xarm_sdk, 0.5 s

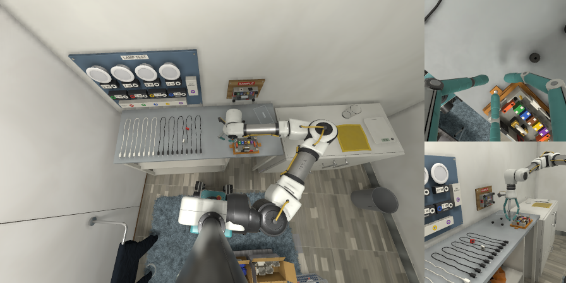R 486 -54 82, 1 3 -100, 39 -92 -2, 30, tips 0 -19 199, 20 12 200, -19 11 200. Base. Camera 105 5 1046, 34 4 -94, 10 -99 0
arm.set_servo_cartesian([485.7, -53.6, 82.1, -178.7, -1.4, 23.2])
arm.set_gripper_position(147)
arm.move_thumb(0.0, -19.2, 199.5)
arm.move_index(20.2, 11.6, 199.6)
arm.move_middle(-19.3, 11.2, 199.6)
base.move(0.0, 0.0, 0.0)

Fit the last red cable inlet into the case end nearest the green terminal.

arm.set_servo_cartesian([536.0, 115.0, 86.6, -172.4, -7.8, 53.7])
arm.set_gripper_position(128)
arm.move_thumb(0.0, -18.9, 199.2)
arm.move_index(17.5, 10.2, 199.6)
arm.move_middle(-17.2, 9.5, 199.6)
